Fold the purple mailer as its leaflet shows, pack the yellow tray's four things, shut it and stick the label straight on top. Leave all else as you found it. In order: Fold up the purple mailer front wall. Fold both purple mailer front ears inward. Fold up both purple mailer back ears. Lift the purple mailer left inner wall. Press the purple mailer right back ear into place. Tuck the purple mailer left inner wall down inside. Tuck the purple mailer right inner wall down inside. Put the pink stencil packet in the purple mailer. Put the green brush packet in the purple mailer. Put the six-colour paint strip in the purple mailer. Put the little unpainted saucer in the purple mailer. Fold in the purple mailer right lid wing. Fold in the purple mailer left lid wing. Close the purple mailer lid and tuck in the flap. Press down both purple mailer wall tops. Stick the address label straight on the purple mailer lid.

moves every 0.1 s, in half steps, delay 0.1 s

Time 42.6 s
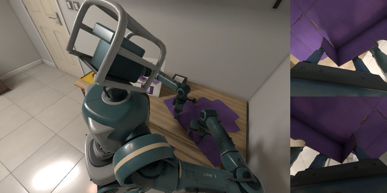C545 R579683346499600501595501469082e577619271 L559682391501600499461499408087e504628443

hold
hold
hold
R512500463 L478500533
R526498429500500500460 L461500565500500500460
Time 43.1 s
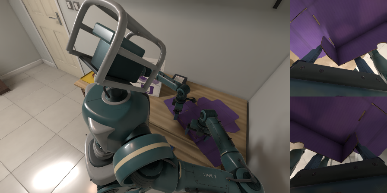C545 R578684345499600500592501462102e577619271 L558682392500600500469500405102e504628443

R542496416500504498460 L462498585500494500460
R557496426502510498460e486484437 L478496586500488498460
R574498445503520496460 L506498586500476498460
R586498467503530494460 L533498582501466496460
R592500493505536495460 L557500572503458494460
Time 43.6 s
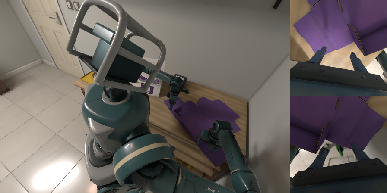C545 R590683328501600501589500455074e573617255 L552682411502600500477500403073e489626453

R595500511505540495460 L571500562503456492460
R593498527505540495460 L581500552501458492460
R589498537507542493460 L583500548502460490460e544494477
R588498543507542493462 L586498544502460490464e549490473
R586500542507540493500 L584500542502460490500
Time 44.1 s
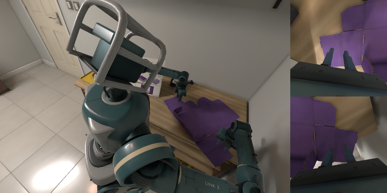C545 R615683331506600504568499427029e576618263 L570682427507600502515501401028e495625450

R579512539505536495500 L577510537501464492500
R566524533505532495500 L566520529501470492500
R539538524503520496500e498512552 L542534513501482494500
R514544514503508496500 L520544501
R501530506 L505532497
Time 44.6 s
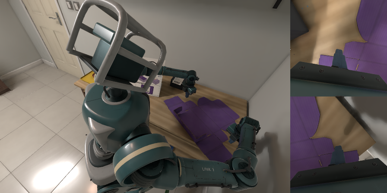C545 R633687339512599506544500410000e577620280 L587686436512599505543500410000e507626441

R500514502
L500500500
hold
L500502500500498500500
R500506500 L500508498
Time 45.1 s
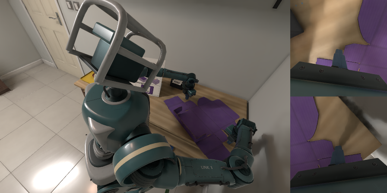C545 R633691340513599507544500410000e577622282 L588690436512599506543500410000e507628440

R500514502 L501514496
R499520504 L501518496
R499518504498500500500 L499518496500498498500
R500510502 L498512498
hold
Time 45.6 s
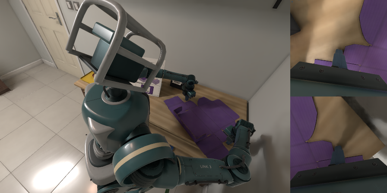C545 R633694340513599506544500410000e576623283 L588693435513599506544500410000e507629439

L498510498500500502500
hold
L501508496
R494504511 L504506487
R491502521 L507504479
R491502519502498502500
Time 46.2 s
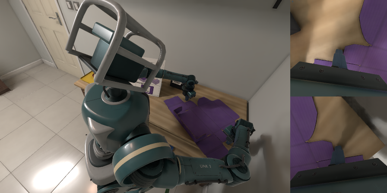C545 R633694341513599505543499410000e576623283 L588693435513599507545501411000e508629439

R499502504 L504504490
hold
R497502504 L504504490
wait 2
R497502506
L504504488
hold
R497502508 L506504487
hold
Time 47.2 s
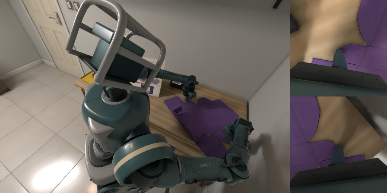C545 R632694342513599505544499410000e576624285 L588693434512599508545501411000e508629438

hold
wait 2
R494494509 L504496487
R494486509 L504488487
R494480511 L506480489
R494476513 L506476487
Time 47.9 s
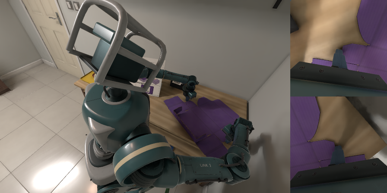C545 R632693342513599505544499410000e576623284 L588692433512599508545502411000e508629438

R493472515 L507474485
R493466519 L509468483
R488460526 L512460476
R482456534 L516456466
R479460543 L519458457
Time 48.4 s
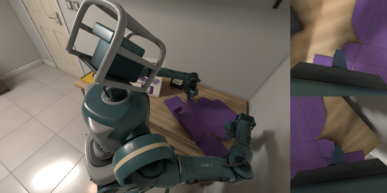C545 R631685345513599505544499410000e577620284 L589684432512599508545501411000e509626439

R476468549 L524464449
R473478554506498503500 L527476446494502497500
R473486556509498506500 L527484444490502496500
R472496558517498509500 L528494442483502493500
R473506556523498510500 L528504442479502491500
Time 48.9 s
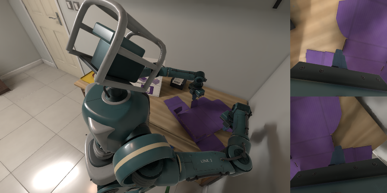C545 R625677357511599508545503411000e577617290 L595676420514599504544497410000e515623434

R476520551525496510500e497520508 L527518448478504488500
R479530545522496512500e493520507 L524528451476504488500
R484540534520498511500 L518540464478504488500
R490544523521498509500 L512546478480504489500e488528500
R494546513519496509500 L506548487481502491500
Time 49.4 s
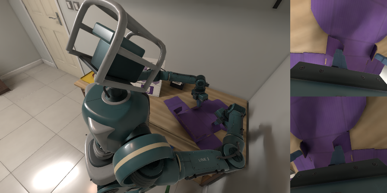C545 R619683369501596528545524414000e575623293 L602681407523596484540476412000e516629430

R497542508517498507500 L504542490483502491500
R497526506512498504500 L503526494489502494500
hold
hold
hold
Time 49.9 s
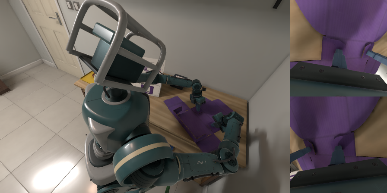C545 R618691371495592539546537419000e574629292 L603689405528592472536463414000e513634429

R507472485485502493500 L491472517515498508500
R514444466470504487500 L482446536530494515500
R525438447460506481500 L473440556540494519500
R529450436458506481510 L462458571539494521500
R517438448468506485508 L453476577530496517500
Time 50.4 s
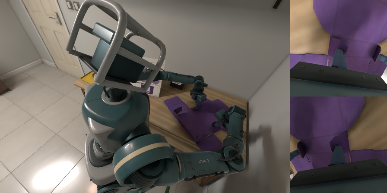C545 R620682365504597523546518413000e576622291 L599681411521597490541482411000e515628431

R491422470481504491534e511448482 L443490578518496511500
R450438496491500494500 L427502565507498509500
R417466515496500499540 L417508551500500510500e438500557
R397488524498500502540 L412512542496500510500e432498556
R399498526500500502540 L410510540496500510500
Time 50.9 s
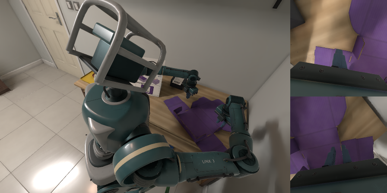C545 R613668359513599506544500410025e578612286 L583679429510599505544500410000e505625443

R417530527500500500540 L410510540494500509500
R442564523500500502540 L412512541494500509500
R467590515500500502538 L419520538496500510500
R487596508 L430530531497500508500
R495584503 L457540517497500506500
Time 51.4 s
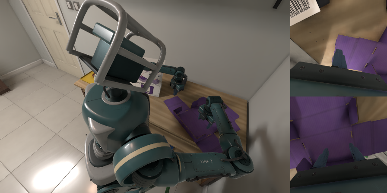C545 R595676365512599506544500410066e577618288 L562681438503600501545500410000e486625454

R498566502e493526507 L481548507
R498546498 L496542499
R497532495 L500530498
R495526495 L502520498
R495532493 L502516500
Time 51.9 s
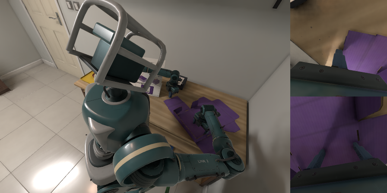C545 R594693365512599506544500410090e575625289 L554692441500600500544500410000e482628455

R493534493 L502512500
hold
hold
L505508495
L513506482
L516504474
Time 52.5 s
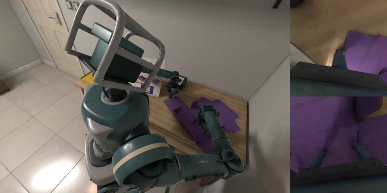C545 R594693365514599506544499410090e575626289 L554693441500600500545500411000e482629455

L511504484
L508504487
L508504489
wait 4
L508498489
L508490489
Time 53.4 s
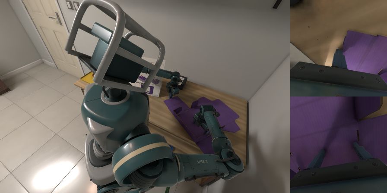C545 R594693365514599506544499410090e575626289 L555693440499600502545502411000e483629454

L508484489
L508480487
L508478487
L510476485
L511474484
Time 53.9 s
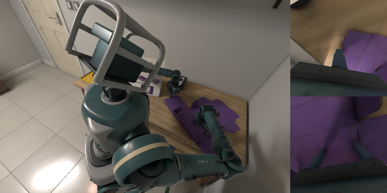C545 R594693365514599506544499410090e575626289 L555688440499600501545501411000e483628455

L513468480
L517464472
L520462467
L523466459
L523472459
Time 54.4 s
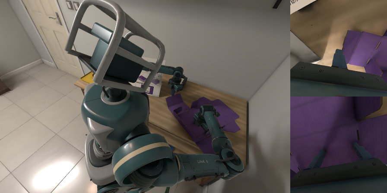C545 R594693365514599506544499410090e575626289 L557679435499600501545501411000e485626455

L513476480
L501476504
L500466514
L503458507498500498540
L509464491489500494540
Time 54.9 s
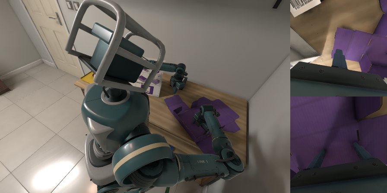C545 R594693365514599506544499410090e575626289 L558672433500600500545500410000e488623454

L511478482481500491540
L508494487485500493540
L505500495494500499540
L504502501500498502540
L504502501500500500540
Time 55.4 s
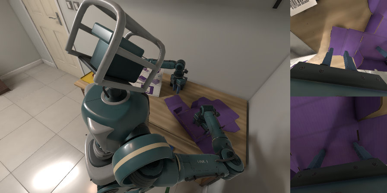C545 R594693365514599506544499410090e575626289 L560667431505599491544489411034e486622455

L502502500500500500537
hold
hold
hold
hold
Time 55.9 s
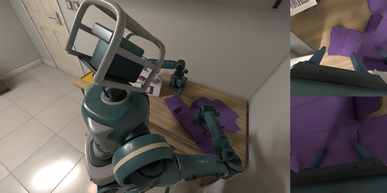C545 R594693365514599506544499410090e575626289 L560666431505599491545490411080e486622455

hold
hold
L504504501
L504506501
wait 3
L502540502e496508499
L502578502e492522497
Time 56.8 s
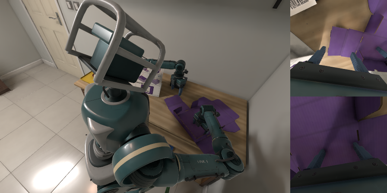C545 R594693365514599506544499410090e575626289 L560667431505599491545490411080e487623455

L500598502e493532493
L502588498500502500500
L508556487
L516518474500502500484
L517484470500500500500
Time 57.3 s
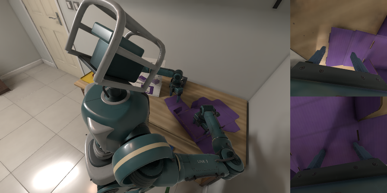C545 R594693365514599506544499410090e575625289 L560686430504599491544490411080e486629453

L517470470500500500460
L523478455504502501466
L527498448508502503465
L517510468505502505500
L506510491504502503475
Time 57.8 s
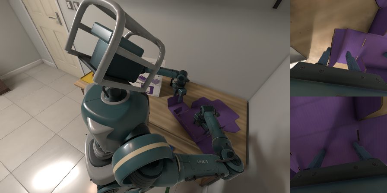C545 R594693365514599506544499410090e575625289 L564681423502600497544497410044e493628450

L500508502502500502500
L500504502502500502500
hold
hold
L504502501500500500481
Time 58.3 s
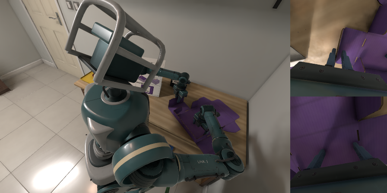C545 R594693365514599506544499410090e575625289 L564682422500600500544500410019e495628449

hold
hold
L502504502
L502500502
L502486500
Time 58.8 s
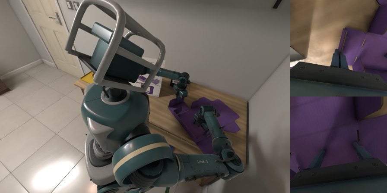C545 R594693365514599506544499410090e575625289 L564682422500600500544500410003e495628449

L505468497
L505458493
L508458489
L510460485
L511462482
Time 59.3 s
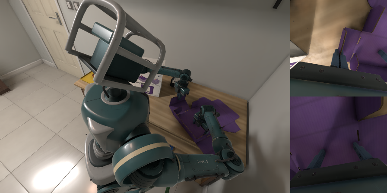C545 R594693365514599506544499410090e575625289 L565674420500600499544499410002e497626449

L514464478e524478492
L516468474
L517470470
L520474467
L520478465
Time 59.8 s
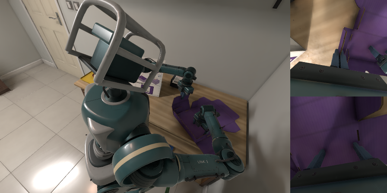C545 R594693365514599506544499410090e575626289 L568666413500600499545499410002e502622446

L519484469500502500510
L502496498500502500509
L486510534500502500528
L477526553
L478524549
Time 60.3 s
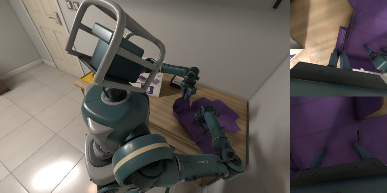C545 R594693365514599506544499410090e575625289 L570664411500600500544500410016e505621444

L486492534
L495456519
L498436510
L499440508
L501464506
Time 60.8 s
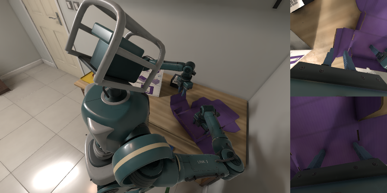C545 R594693365514599506544499410090e575626289 L566660419500600500544500410030e500619449

L501490504
L502502500
hold
R495528495
R496488497
R502444498499496504505
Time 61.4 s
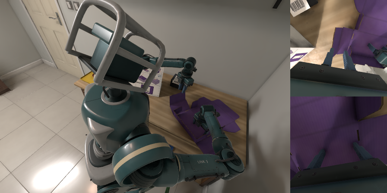C545 R594693365513599506544499410090e575626289 L566654419500600500544500410030e500617449

R517402495499482506500
R525392486492464511517e512438498 L503500494500498498510
R536404479488446514500 L526506466503498494500
R546420481488430512500 L549514435506500491521e546500465
R553456484491414505500 L560520419506500489500e556500454
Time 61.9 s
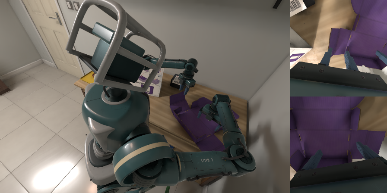C545 R600670362504600502569499427110e578614288 L569654415502600501544500410045e502617448

R558490491495402495500 L560526417506500487540
R561510496497398491500 L551542421506500489537
R563514498500396490500 L542560428504500490500
R561520500500398490500 L530578442
R555530499500406490500e498506514 L517590458501500496500
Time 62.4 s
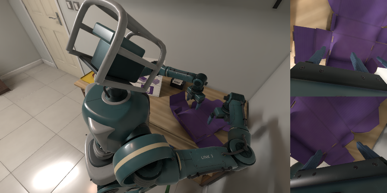C545 R616669360506600502600494507110e578611292 L583665395511599506544500410084e515620434

R535548498499438492500 L508598477
R514564498501472494500 L502596490
R500576498500492498500 L498582498
R496572497 L498564500
R496546499 L496546499e494514497
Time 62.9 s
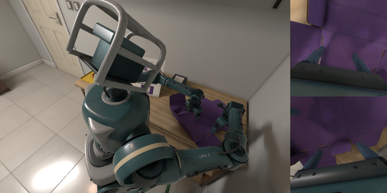C545 R621683359509600504589490544110e576617294 L584688390512599506545500411090e516631428

L494532501
L492526501
L489534502
L488536502
hold
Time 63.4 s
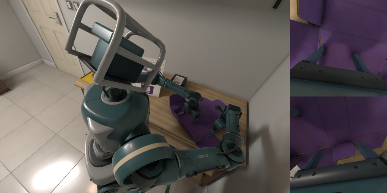C545 R621687359509599505589490544110e576619295 L584692390514599507544500410090e515633428

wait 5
R504504503
hold
hold
hold
R493494495498498502500
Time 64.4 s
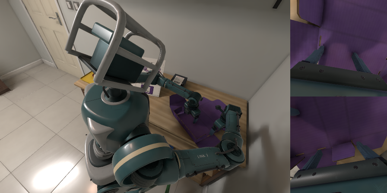C545 R621687359509599505589490544110e576620295 L584692390514599507544500410090e515634428

R484486487497498506500
R480476487495500507500
R482470489494500511500
R477470490494500513500
R474474488494500513500
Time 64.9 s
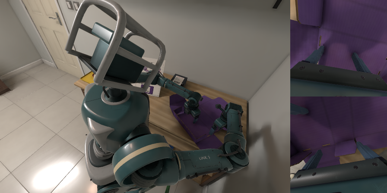C545 R618682357505600502589495544110e577617292 L584692390514599507544500410090e515634428

R468478485494500511500
R464480482494498509500e506484477
R460490481494498511500
R459496479494500511500
R457504479494500511500
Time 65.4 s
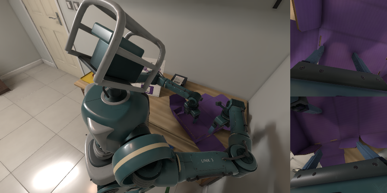C545 R611674354500600500589500545110e578613287 L584692390514599506544500410090e515634428

R455510479494500511500
R455516479
R459520477494500509492
R470526483498500502500
R483528491501500496485
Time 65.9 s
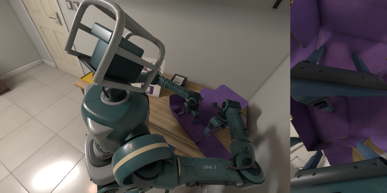C545 R602671350498600499590502544110e578613279 L584692390514599507544500410090e515634428

R490530496
R494532497499500504495
R496536497
R498540498497498508495
R498544498
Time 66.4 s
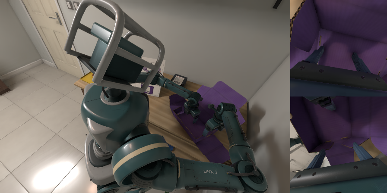C545 R599673348504600502590495544089e578614275 L584692390515599507544500410090e515634428

R498546498494498511490
R498548498494500511500
R498548498494500511489
hold
R503546496496498512490
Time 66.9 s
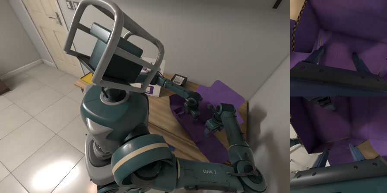C545 R599674348505600502590495544060e578615275 L584692390515599507544500410090e515634428

R502548498
R504544499
R504544499495500507500
hold
hold
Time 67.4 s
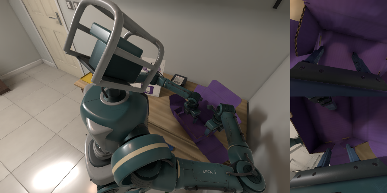C545 R599675348503600502590496544048e578615276 L584692390515599507544500410090e515634428

R506540499497500508497
R506536501497500508476
hold
hold
hold
hold
